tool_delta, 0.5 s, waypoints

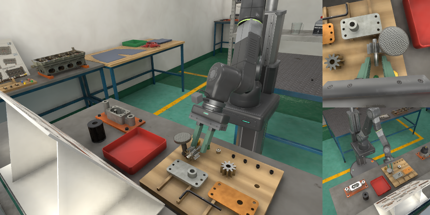R 88 417 519, -36 87 -34, -69 0 72, 26. Base. Camera 465, -3 46 89, 100 7 0

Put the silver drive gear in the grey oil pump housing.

R500499499500500500480 B500500500
